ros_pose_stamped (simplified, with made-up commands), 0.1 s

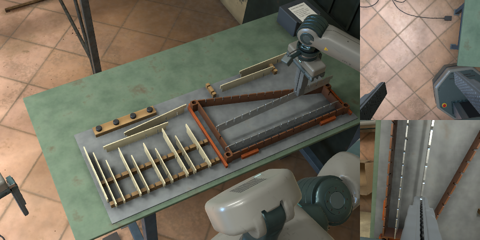R 426 -600 112, -1 -6 -100, 98 -20 0, 2. L 505 363 239, 0 0 -100, 0 -100 0, 128. Base. Camera -139 324 1257, 49 -38 -79, -61 -79 0
right_pose: {position: {x: 0.4264, y: -0.5998, z: 0.1119}, orientation: {x: 0.776, y: 0.630, z: -0.024, w: 0.018}}
right_gripper: {position: 0.0022}
left_pose: {position: {x: 0.5047, y: 0.3628, z: 0.2388}, orientation: {x: 1.000, y: 0.000, z: -0.001, w: 0.000}}
left_gripper: {position: 0.1280}
base: {forward: 0.0000, left: 0.0000, turn_left: 0.000}

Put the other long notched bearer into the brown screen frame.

right_pose: {position: {x: 0.4180, y: -0.6127, z: 0.1014}, orientation: {x: 0.776, y: 0.630, z: -0.026, w: 0.023}}
right_gripper: {position: 0.0000}
left_pose: {position: {x: 0.5050, y: 0.3631, z: 0.2385}, orientation: {x: 1.000, y: 0.000, z: -0.001, w: 0.000}}
base: {forward: 0.0000, left: -0.0001, turn_left: 0.000}
